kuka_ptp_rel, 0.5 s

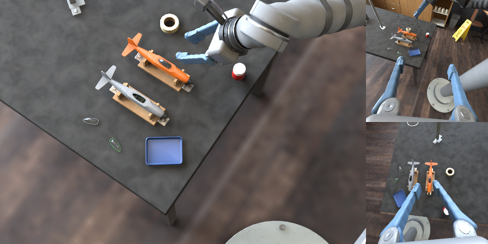R joints 66 46 -59 117 -156 99 12, 603 -166 220, 57 18 -80, 34 -94 3, 34. L joints 2 37 28 135 -117 118 -72, 362 235 257, 26 -83 -50, -95 -30 0, 124. Camera 290 197 1168, 21 -23 -95, -75 -66 -1

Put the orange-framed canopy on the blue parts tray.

R: PTP_REL {A1 2.98, A2 -5.56, A3 -14.32, A4 -13.49, A5 -0.99, A6 -11.81, A7 15.52}
